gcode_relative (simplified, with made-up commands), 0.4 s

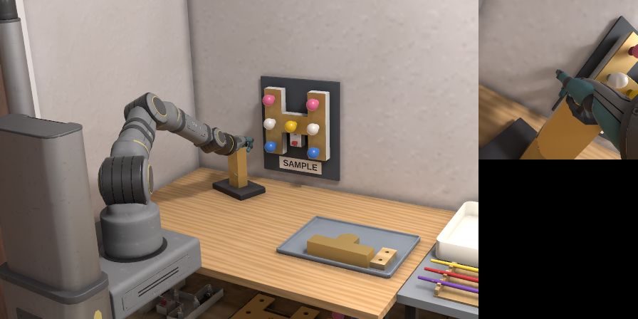R 730 185 99, 47 20 -86, 88 -14 45, 0, tips 54 80 67, 19 67 88, 4 71 93. Base. Camera -860 -980 759, 76 56 -32, 58 -81 -5

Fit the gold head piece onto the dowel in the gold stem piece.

G91 G1 X-39.7 Y-46.9 Z32.5 A0.2 B3.0 C-7.8 S0.0
